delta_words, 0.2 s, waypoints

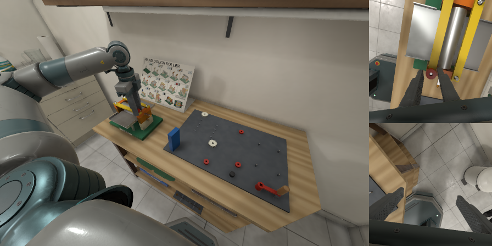R 560 362 10, 0 100 0, 29 0 -96, 128. L -237 387 489, 0 100 0, 13 0 99, 34. Base. Head 29 44. Camera 547, 0 70 72, 100 0 0

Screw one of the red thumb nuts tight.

R tipaway 0 L down 1 cw 29 close 30 B500500500 E500500
